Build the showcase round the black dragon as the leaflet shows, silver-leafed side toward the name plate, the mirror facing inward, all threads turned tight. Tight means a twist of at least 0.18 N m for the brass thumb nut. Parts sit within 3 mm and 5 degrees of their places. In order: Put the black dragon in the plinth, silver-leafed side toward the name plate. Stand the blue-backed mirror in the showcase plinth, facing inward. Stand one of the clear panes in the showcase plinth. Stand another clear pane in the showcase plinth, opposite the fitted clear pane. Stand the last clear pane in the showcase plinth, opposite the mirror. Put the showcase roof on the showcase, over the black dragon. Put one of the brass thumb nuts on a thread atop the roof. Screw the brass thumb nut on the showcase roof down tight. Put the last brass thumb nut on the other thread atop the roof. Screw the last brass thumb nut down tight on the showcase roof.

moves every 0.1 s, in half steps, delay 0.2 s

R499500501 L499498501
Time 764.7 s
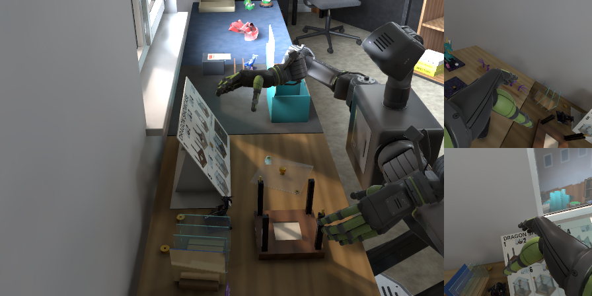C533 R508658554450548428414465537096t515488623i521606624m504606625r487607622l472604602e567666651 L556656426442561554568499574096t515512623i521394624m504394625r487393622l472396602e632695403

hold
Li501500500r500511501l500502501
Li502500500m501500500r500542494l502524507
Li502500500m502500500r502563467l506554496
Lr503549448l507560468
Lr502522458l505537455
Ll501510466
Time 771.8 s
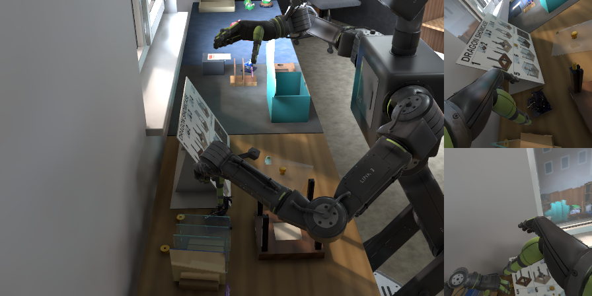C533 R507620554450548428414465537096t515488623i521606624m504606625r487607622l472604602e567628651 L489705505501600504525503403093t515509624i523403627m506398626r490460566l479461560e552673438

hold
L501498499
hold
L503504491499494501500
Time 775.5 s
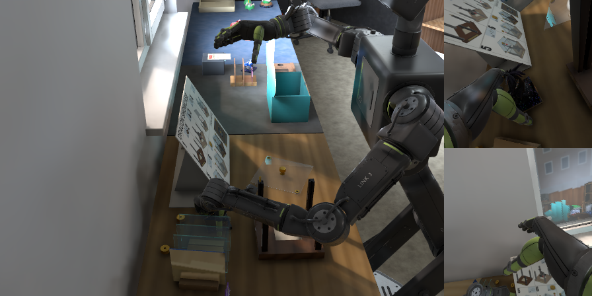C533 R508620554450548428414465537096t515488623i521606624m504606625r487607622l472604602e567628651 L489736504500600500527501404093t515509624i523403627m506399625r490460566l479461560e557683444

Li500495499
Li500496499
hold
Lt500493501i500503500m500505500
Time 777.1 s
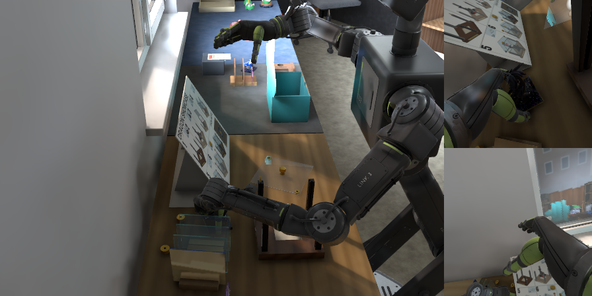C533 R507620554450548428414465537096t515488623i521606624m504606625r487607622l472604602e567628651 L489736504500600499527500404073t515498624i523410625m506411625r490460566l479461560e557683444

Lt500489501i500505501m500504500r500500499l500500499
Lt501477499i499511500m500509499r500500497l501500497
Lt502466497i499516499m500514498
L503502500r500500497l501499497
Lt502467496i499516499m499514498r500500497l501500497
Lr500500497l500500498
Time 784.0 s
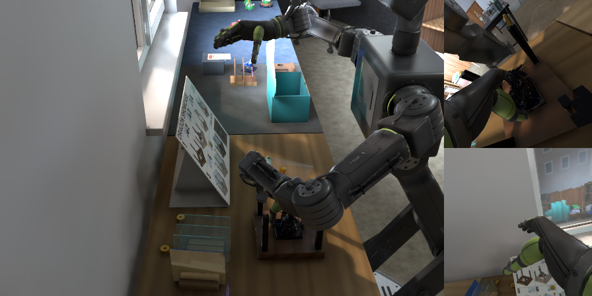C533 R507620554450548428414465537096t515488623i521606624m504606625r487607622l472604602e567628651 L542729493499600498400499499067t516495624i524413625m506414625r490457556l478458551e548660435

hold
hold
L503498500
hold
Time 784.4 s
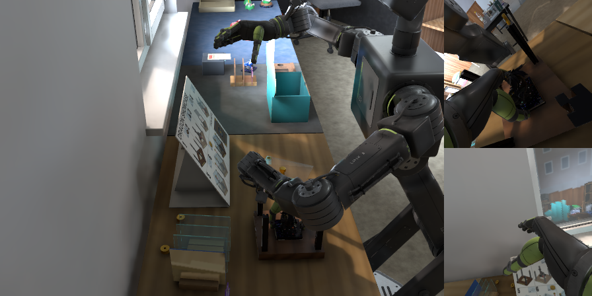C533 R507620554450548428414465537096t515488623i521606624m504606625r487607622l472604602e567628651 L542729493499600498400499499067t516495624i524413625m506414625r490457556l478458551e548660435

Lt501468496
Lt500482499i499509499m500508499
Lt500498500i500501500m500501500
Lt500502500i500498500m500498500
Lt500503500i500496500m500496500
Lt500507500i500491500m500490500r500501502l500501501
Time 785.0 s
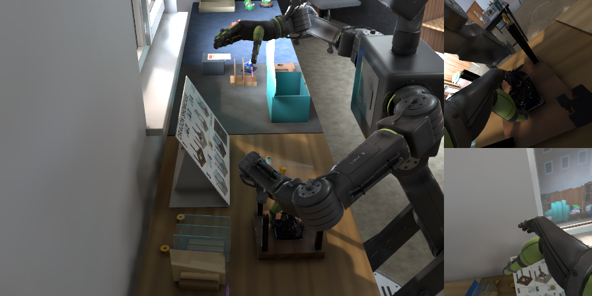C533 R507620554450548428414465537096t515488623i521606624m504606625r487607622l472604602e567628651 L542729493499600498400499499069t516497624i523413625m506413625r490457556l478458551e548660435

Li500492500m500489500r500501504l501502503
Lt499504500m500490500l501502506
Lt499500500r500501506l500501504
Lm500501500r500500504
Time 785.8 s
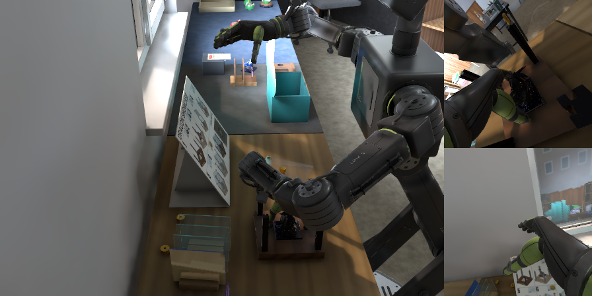C533 R507620554450548428414465537096t515488623i521606624m504606625r487607622l472604602e567628651 L542729493499600498400499499086t515504624i524403625m507401625r490458563l478460557e548660435

L501492499t500505500i500495500m500496500r500501501l501500501
L501480499
L501458499m500496500r500501501l500501501
L501432499i500499500r500500501
L503412497497500500500
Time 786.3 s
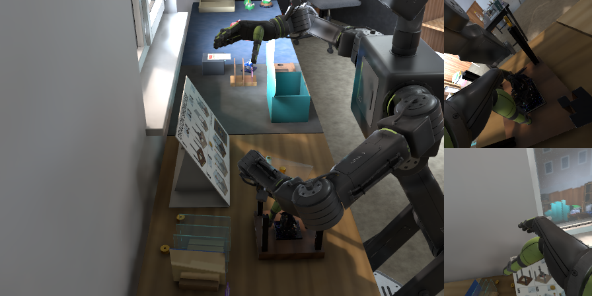C533 R507620554450548428414465537096t515488623i521606624m504606625r487607622l472604602e567628651 L542727493499600498400499499094t515508624i524399625m507399625r490460565l479460559e548659434

L503402497
L503400497e491450492
L503400497e491448495
L501408499
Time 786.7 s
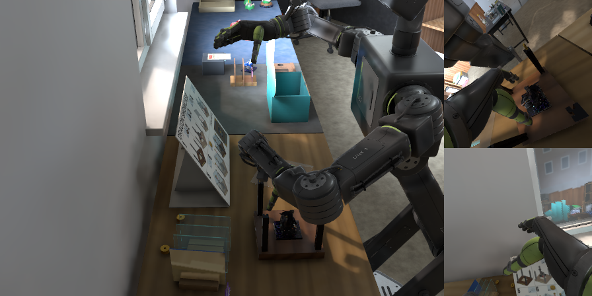C533 R507620554450548428414465537096t515488623i521606624m504606625r487607622l472604602e567628651 L542709493498600497400498498096t515509624i524397625m507398625r490460566l478461559e547652432

L501424499
L501450499
L501476499
hold
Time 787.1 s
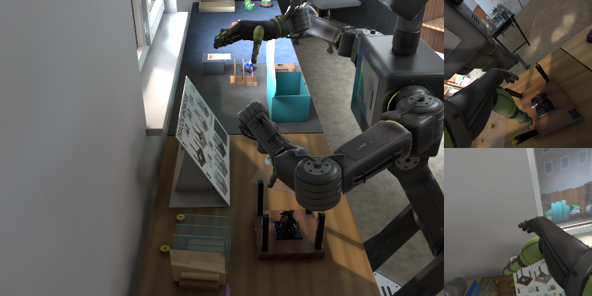C533 R507620554450548428414465537096t515488623i521606624m504606625r487607622l472604602e567628651 L542690493499600498400499498096t515509624i524398625m507398625r490460566l478461559e545642431

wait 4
L503500500
hold
hold
hold
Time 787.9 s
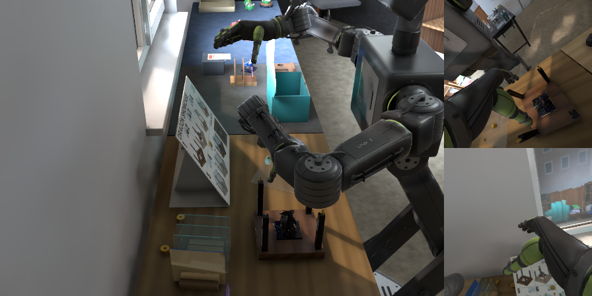C533 R507620554450548428414465537096t515488623i521606624m504606625r487607622l472604602e567628651 L542687493499600497400499498096t515509624i524398625m507398625r490460566l478461559e545641431

L488482483503492503500t500489500i500510500m500511500
L472464468507482504500t500488500i500511500m500512500
L462456456510474507500t500489500i500510499m500512500
L456458450512470508500t500490499i500510499m500512500
L450470453513466507500t500487500i500512500m500512500e534486461
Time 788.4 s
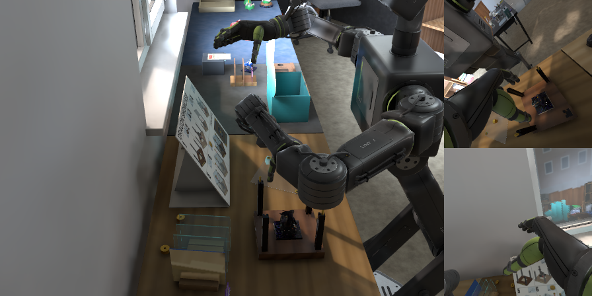C533 R507620554450548428414465537096t515488623i521606624m504606625r487607622l472604602e567628651 L538683490497600500400497491078t515500625i524407626m507406625r490460566l478461559e548639427

L451486459513466507500t500487500i500513500m500512500e532490466
L449504463512466508500t500489500i500512500m500512500
L451512468512466508500t500490500i500512500m500512500
L451516470513466507500t500491500i500512500m500512500
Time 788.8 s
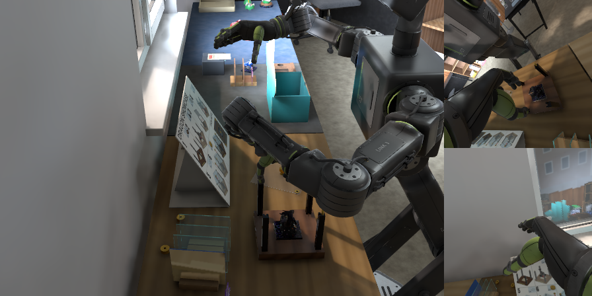C533 R507620554450548428414465537096t515488623i521606624m504606625r487607622l472604602e567628651 L528677480491599508406494467050t515486624i524421625m507421625r490460566l478461559e555636418

L451516470514466508500t500491500i500507500m500505500
L452518469513466510500t500495500i500505500m500505500
L451518470512466508500t500496500i500503500
L452518472513466507500t500500499i500501500m500501500
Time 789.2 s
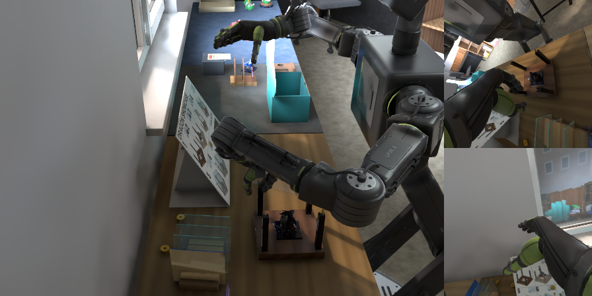C533 R507620554450548428414465537096t515488623i521606624m504606625r487607622l472604602e567628651 L516681473483598514418494443024t515474624i524435625m507435625r490460566l478461559e561639414

L452518472513466507500t501492498i499504499m500504499r500500499l501500499
L451518470512466508500t500498500i500501500m500501500r499500500l501500500e514506491
L452518472513466510500t500494499i500503499m500504499r500500499e514506491
L452516472513466510500t501487496i499507498m499506497r500500497l500499498e513510493
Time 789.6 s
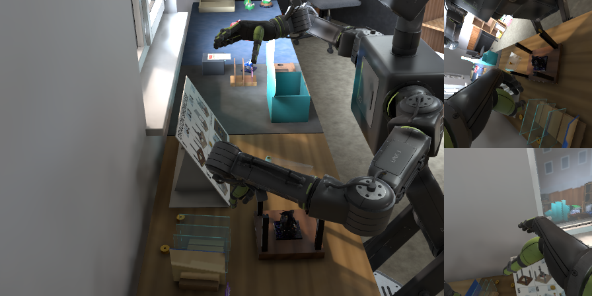C533 R507620554450548428414465537096t515488623i521606624m504606625r487607622l472604602e567628651 L505685466474595517436496424017t515470624i523438625m507438625r490460566l479461559e565642411

L452516472512466508500t500502501i500499501m500498501r500500501l500500501e510512495
L452518472513466507500m500496501r500500501l500500501e507516498
L451518473514466508500e507514498
L451520473513466510500
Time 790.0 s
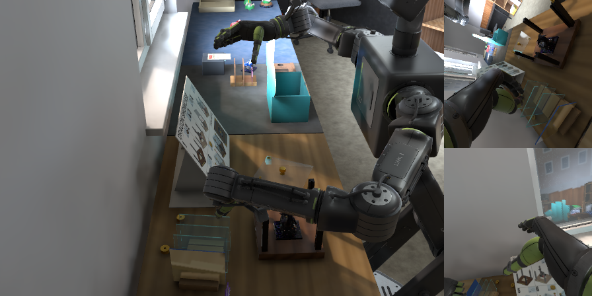C533 R507620554450548428414465537096t515488623i521606624m504606625r487607622l472604602e567628651 L493690459463591518458501409003t516460622i523443624m506442624r490460564l479461558e567643409

L455522475512468508500
L470534483509478505500
L487544493503490503500
L497530500501496501500
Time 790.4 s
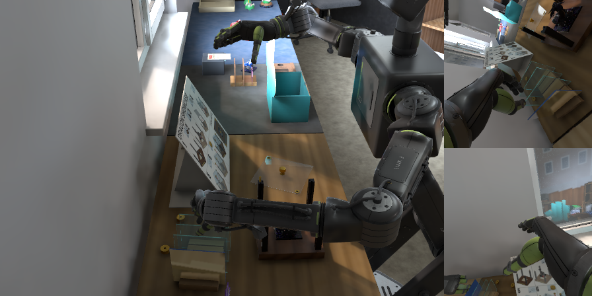C533 R507620554450548428414465537096t515488623i521606624m504606625r487607622l472604602e567628651 L482694453454587516481508402016t515469625i523438626m506438625r490460566l479461559e569647409

hold
L503498500
hold
L503498500
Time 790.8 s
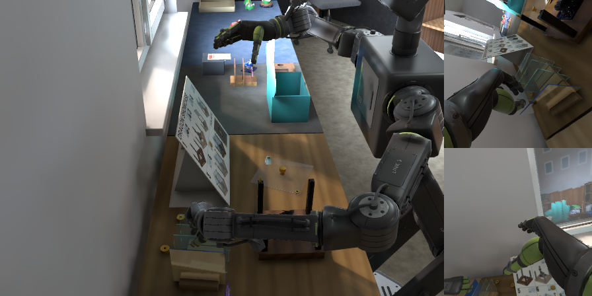C533 R507620554450548428414465537096t515488623i521606624m504606625r487607622l472604602e567628651 L480701451452586516486510401016t515469625i523438626m506438625r490460566l479461559e568650410

L504504487500498500500
L505512474501496499500
L505520474504496498500
L504526484
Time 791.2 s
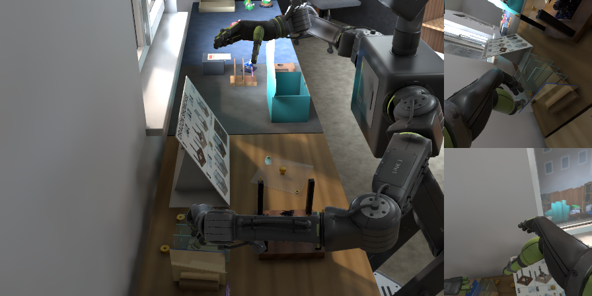C533 R507620554450548428414465537096t515488623i521606624m504606625r487607622l472604602e567628651 L480702449452586515487510401016t515469625i523438626m506438625r490460566l479461559e569650410

L503532494
L503532500
L501518501
L501504501
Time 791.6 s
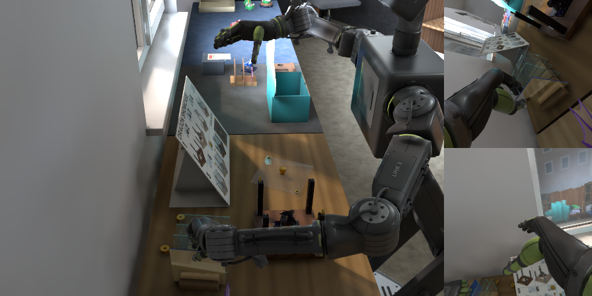C533 R507620554450548428414465537096t515488623i521606624m504606625r487607622l472604602e567628651 L481709446452586516489512401016t515469625i523438626m506438625r490460566l479461559e569653410

hold
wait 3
L503496503
L503494503
hold
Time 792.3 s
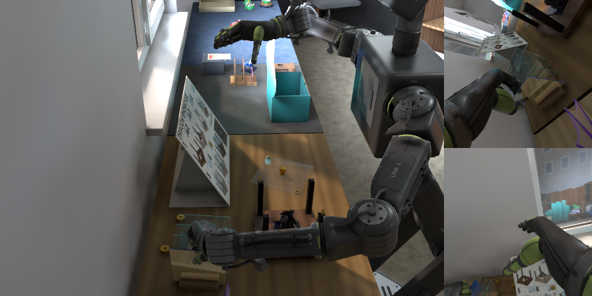C533 R507620554450548428414465537096t515488623i521606624m504606625r487607622l472604602e567628651 L481710446452586516488512401016t515469625i523438626m506438625r490460566l479461559e569654411

hold
L501498501
hold
Lt500494500i500506500m500504501
hold
Lt500494500i500507499m500505500
Lt500495499i500507499m500506499
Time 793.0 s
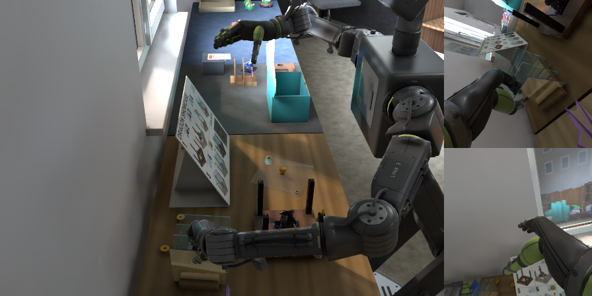C533 R507620554450548428414465537096t515488623i521606624m504606625r487607622l472604602e567628651 L481710446452586516488512401011t515466625i524441626m506440626r490460566l479461559e569654411

Lt500495500m500506500
Lt500499500i500501500m500505500
Lt500493497i499504498m500503498
Lt503476489i497512495m499509494r500500498l500500498
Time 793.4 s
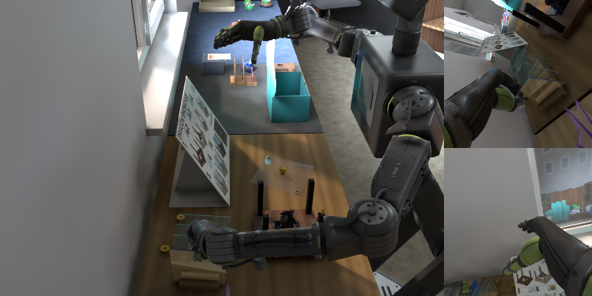C533 R507620554450548428414465537096t515488623i521606624m504606625r487607622l472604602e567628651 L481710446452586516488512401001t515462625i524447626m506446625r490460566l479461559e569654411

Lt505462479i495519491m498516490r500500497l501500497
Lt506460476i494521489m498518488r500500497
Li494522489r500500497l501499497
Lm497519488r500500497
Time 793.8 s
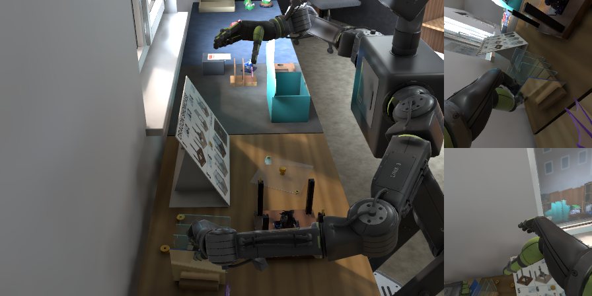C533 R507620554450548428414465537096t515488623i521606624m504606625r487607622l472604602e567628651 L481710446452586516488512401000t515459624i524448625m507447625r490460564l479461557e569654411

Lr500500497l500500498
Lr500500497l500500498
hold
Lr500499497l500499498
hold
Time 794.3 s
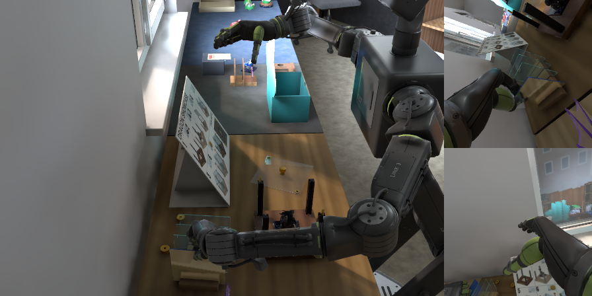C533 R507620554450548428414465537096t515488623i521606624m504606625r487607622l472604602e567628651 L481710446452586516488512401000t515459623i523448626m507447624r490460560l479460554e569654411

L501490501
L501476501i494522488r500499499l500499499e498482496
L503450500e500474492
L503424500
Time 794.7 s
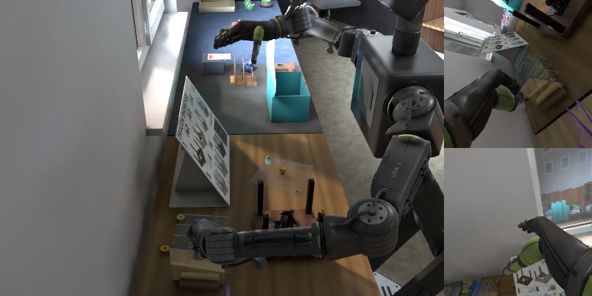C533 R507620554450548428414465537096t515488623i521606624m504606625r487607622l472604602e567628651 L481709446452586516488512401000t515459623i523448626m507447624r490459557l478459552e569654411

L503406500m498518489r499498499
L503396500
L503394500
L502396504499498499500e494462497
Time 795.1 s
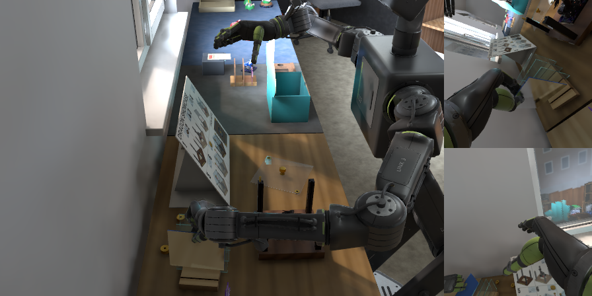C533 R507620554450548428414465537096t515488623i521606624m504606625r487607622l472604602e567628651 L480689446452586516489512401000t515459624i524449625m506447624r490457556l478458551e571646408

L496406510499488499500e494462497
L486428517500476500500
L480448525501466499500
L478458526501462499500
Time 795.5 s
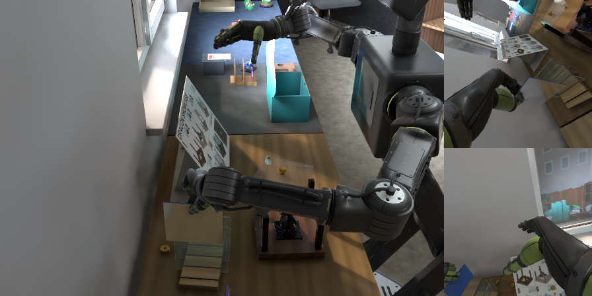C533 R507620554450548428414465537096t515488623i521606624m504606625r487607622l472604602e567628651 L479671447452587512495512401000t515459624i524449625m506447624r490457556l478458551e571640407

L480460528500462500500
L482462527500462500500
L488464530500464500500
L498468531500464500500
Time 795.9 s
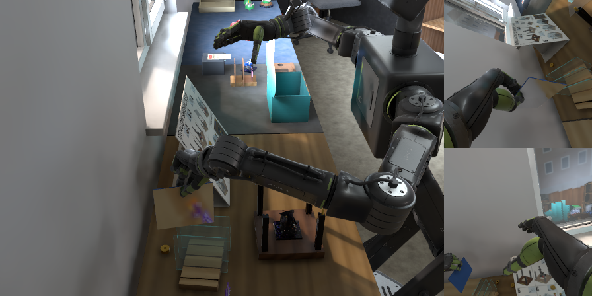C533 R507620554450548428414465537096t515488623i521606624m504606625r487607622l472604602e567628651 L474663452450587499523512403000t515459624i524449625m506447624r490457556l478458551e570636407

L508472532500462500500
L518476533500462500500
L528480535499462499500
L538484538499460499500e497476503
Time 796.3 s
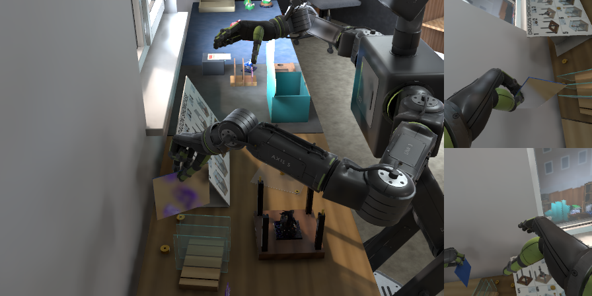C533 R507620554450548428414465537096t515488623i521606624m504606625r487607622l472604602e567628651 L473656458452587485549512413000t515459624i524449625m506447624r490457556l478458551e570632407

L549490541500462500500e495478506
L559494542499462501500e489486509
L565496542497462500500e478490515
L566496543499462499500e468486522
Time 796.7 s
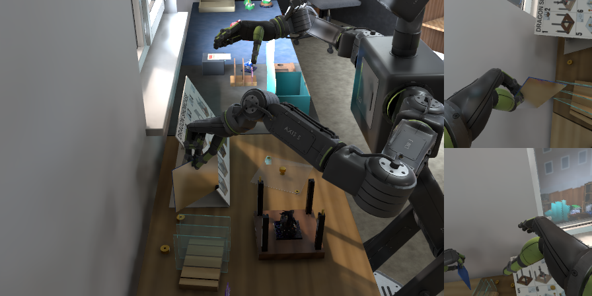C533 R507620554450548428414465537096t515488623i521606624m504606625r487607622l472604602e567629651 L482654466458587472571512430000t515459624i524449625m506447624r490457556l478458551e569627408

L565496542499462499500
L565496542499462499500
L566496543497462500500
L566496543496460499500
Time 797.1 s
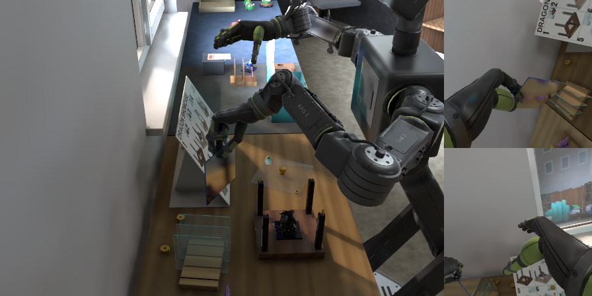C533 R507620554450548428414465537096t515488623i521606624m504606625r487607622l472604602e567628651 L497653475468586461588511453000t515459624i524449625m506447624r490457556l478458551e563624412

L565496542497460497500e440462573
L566498543499462499500e450444579
L565508539497464500500e459438582
L561524535497466497500e467442584
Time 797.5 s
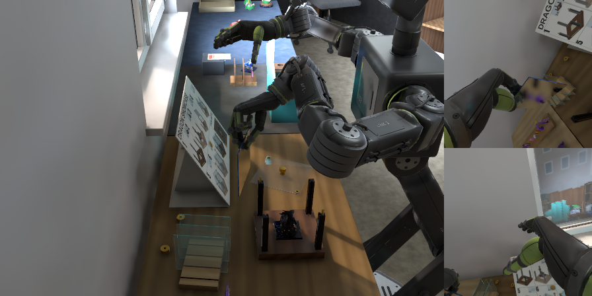C533 R507620554450548428414465537096t515488623i521606624m504606625r487607622l472604602e567628651 L511653485480586452597511480000t515459624i524449625m506447624r490457556l478458551e551618425

L545540523497474497500e479452569
L521552506499486499500e491468541
L506542497e499482518
L501520496e502492504
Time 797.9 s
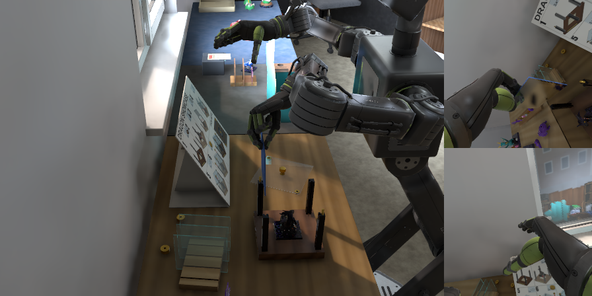C533 R507620554450548428414465537096t515488623i521606624m504606625r487607622l472604602e567628651 L522659492491585448599511500000t515459624i524449625m506447625r490457556l478458551e544606442

L503504497i493523487
hold
hold
hold
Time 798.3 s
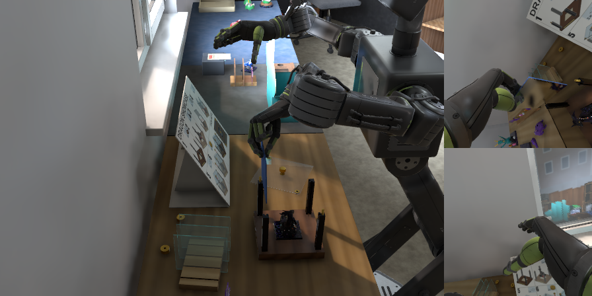C533 R507620554450548428414465537096t515488623i521606624m504606625r487607622l472604602e567628651 L522664491492585448599510501000t515459624i524449625m506447624r490457556l478458551e544603444

hold
hold
L503498497
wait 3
L506514505499500504500e494494519
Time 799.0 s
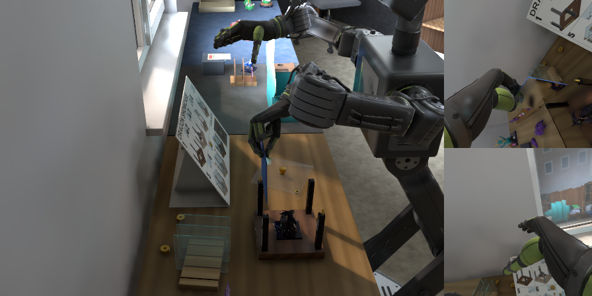C533 R507620554450548428414465537096t515488623i521606624m504606625r487607622l472604602e567628651 L522664491492585448599510501000t515459624i524449625m506447624r490457556l478458551e544603444

L509528511499500507500e490486537
L506532508497498506500e491484538
L503530503e495486528
L503518500500500500500e499492513
